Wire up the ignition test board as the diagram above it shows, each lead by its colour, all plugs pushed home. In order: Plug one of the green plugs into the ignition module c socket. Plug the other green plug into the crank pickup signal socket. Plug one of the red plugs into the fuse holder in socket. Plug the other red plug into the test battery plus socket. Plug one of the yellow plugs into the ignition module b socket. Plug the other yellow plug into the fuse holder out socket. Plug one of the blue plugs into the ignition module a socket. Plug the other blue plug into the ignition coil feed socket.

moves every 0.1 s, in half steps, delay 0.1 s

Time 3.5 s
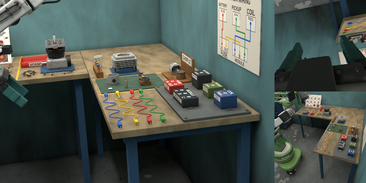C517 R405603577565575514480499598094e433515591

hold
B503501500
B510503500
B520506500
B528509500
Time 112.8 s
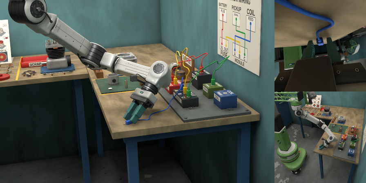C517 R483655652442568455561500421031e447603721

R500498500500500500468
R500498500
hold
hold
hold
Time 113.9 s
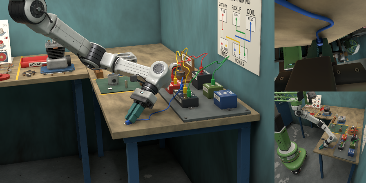C517 R483655652442568455561500421013e447603721

R518456502507500490500
R533434504512502482500
R544424505517502478500
R556424505519502474500
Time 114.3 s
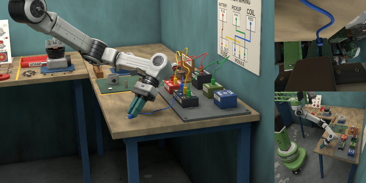C517 R486647653447574459561499421013e449598723

R563438505520502470500e545434508
R568456506521502468500e544436502
R572470506521502468500e542442494
R575480506520502470500
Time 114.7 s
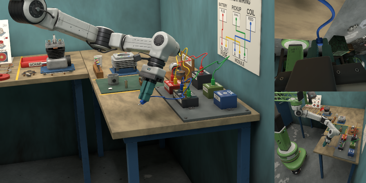C517 R499634654464589471560498420013e458584725

R575486506522502469500
R574488507522502469500
R576486508521502468500
R577486509521504468500
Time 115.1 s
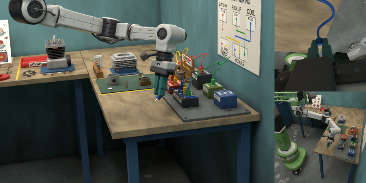C517 R515631655484598486558498418013e466575722

R576486508521504468500e527458480
R576488511522502469500e526458479
R576488516521502468500e523464479
R576490518521502468500e520468480
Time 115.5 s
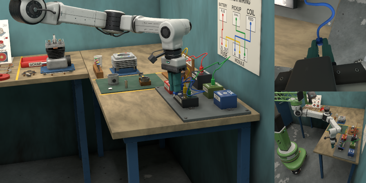C517 R531628657507600502556498417013e472566717

R577492524521502468500
R577494528522502469500
R577496535522502469500
R577498540521502468500
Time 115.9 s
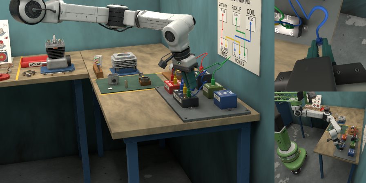C517 R548627662529594516554498416013e475561713

R578502545521502468500e508490488
R580504549520504470500e511492483
R583504549518504471500
R577512547514502478500
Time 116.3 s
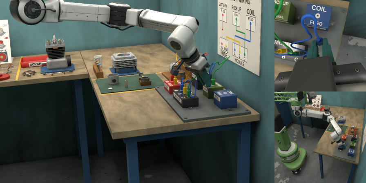C517 R565627671549582529552499414013e477559710

R567518541510500485500
R550518533505500492500
R535514523
R517510514
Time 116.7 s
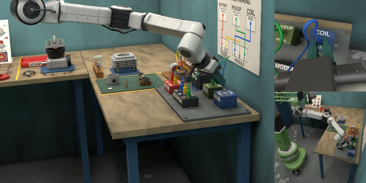C517 R579630679559573535551500414013e479562704

hold
hold
hold
hold
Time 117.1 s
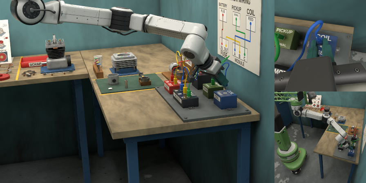C517 R581631681559573535551500414013e479563703

R499510497
R499520497502500501500
R499524497e500506488
R500520500e501504491
R499516502e502506494
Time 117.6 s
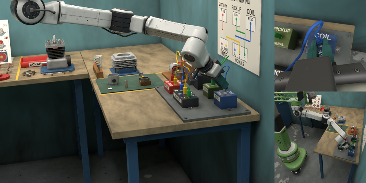C517 R581634681559573535551501414013e480565701

R497518501499500502500
R497516501
hold
hold
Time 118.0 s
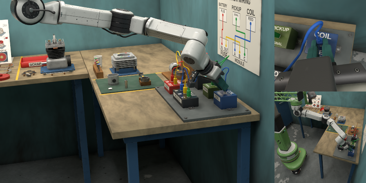C517 R581636681559573535551500414013e480565700

hold
R497520501498500503500
R497528501497500505500
R494538501496500507500
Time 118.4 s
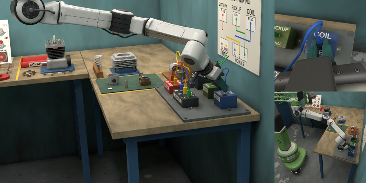C517 R581637681559573535551500414013e480566700

R493546500495500508500
R490554501495500511500
R490558501494500513500
R490556501
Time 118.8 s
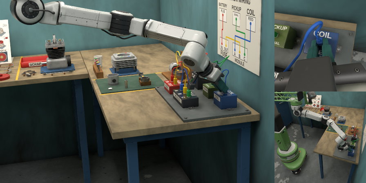C517 R581638681559573535551500414013e479567700

R490552501
R493538500496500509500
R496520500498500506500
R498508499500500504500
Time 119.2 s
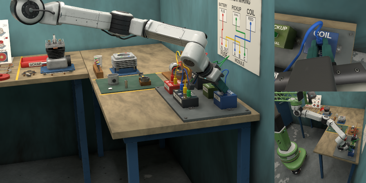C517 R581638681559573535551500414013e479567700

R500498500501500503500
R500496500e502490497
hold
hold
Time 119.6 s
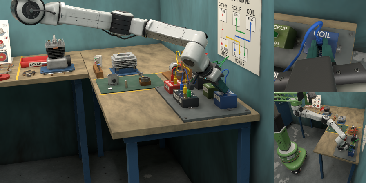C517 R581638681559573535551500414013e479567700

hold
R500496500500500500518
hold
hold
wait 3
